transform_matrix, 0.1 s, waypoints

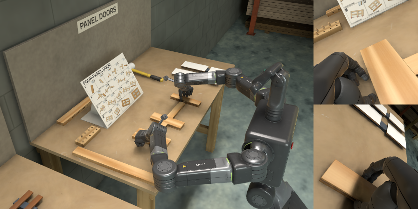R 575 -433 15, 0 -1 -100, -4 -100 1, 37, tips 16 20 124, 24 72 126, 7 72 125, -10 43 56, -22 42 51. L 576 56 17, -2 -31 -95, -100 4 0, 17, tips 15 -24 124, 15 -69 125, 6 -43 75, -10 -40 66, -21 -39 60. Base. Camera -15 1115 1100, 37 -74 -57, -89 -46 1
right matrix: 0.999 -0.039 0.001 0.575 -0.039 -0.999 -0.007 -0.433 0.002 0.007 -1.000 0.015; gripper: 0.037; thumb: 0.016 0.020 0.124; index: 0.024 0.072 0.126; middle: 0.007 0.072 0.125; ring: -0.010 0.043 0.056; little: -0.022 0.042 0.051
left matrix: -0.035 -0.999 -0.016 0.576 -0.950 0.038 -0.309 0.056 0.309 0.004 -0.951 0.017; gripper: 0.017; thumb: 0.015 -0.024 0.124; index: 0.015 -0.069 0.125; middle: 0.006 -0.043 0.075; ring: -0.010 -0.040 0.066; little: -0.021 -0.039 0.060
base: 0.000 0.000 0.000

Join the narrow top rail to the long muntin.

right matrix: 0.999 -0.047 -0.002 0.574 -0.047 -0.999 -0.011 -0.438 -0.001 0.011 -1.000 0.015; gripper: 0.023; thumb: 0.020 0.051 0.114; index: 0.022 0.055 0.120; middle: 0.006 0.055 0.119; ring: -0.010 0.042 0.056; little: -0.021 0.041 0.052
left matrix: -0.049 -0.999 -0.019 0.576 -0.949 0.052 -0.310 0.057 0.310 0.003 -0.951 0.017; gripper: 0.018; thumb: 0.016 -0.024 0.125; index: 0.015 -0.068 0.125; ring: -0.010 -0.040 0.067; little: -0.021 -0.038 0.059
